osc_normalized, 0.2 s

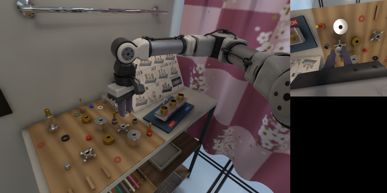R 630 160 110, 0 0 -100, -31 95 0, 23. Base. Camera 232 351 451, 70 -49 -53, -54 -84 5

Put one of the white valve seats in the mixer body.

[-0.039, -0.276, 0.014, 0.000, 0.000, 0.000, 1.00, 0.000, 0.000, 0.000]
